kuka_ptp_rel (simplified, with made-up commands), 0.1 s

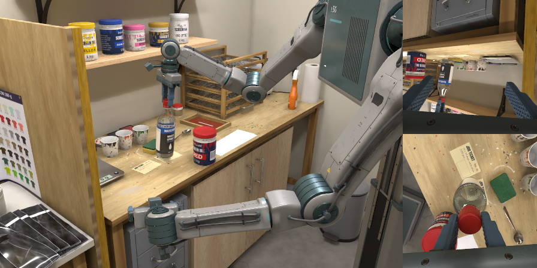R joints 29 33 89 32 -113 148, 600 -485 1067, 8 -2 -100, 51 -86 6, 33. L joints 24 -3 60 67 -76 87, 649 19 912, 17 -91 -37, 98 18 1, 107. Torso joints 918. Camera 585 891 1511, -8 -92 -39, -100 8 1

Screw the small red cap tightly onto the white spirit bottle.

R: PTP_REL {A1 -2.00, A2 3.45, A3 0.17, A4 3.68, A5 1.15, A6 1.12}
R: GRIP(0.0)
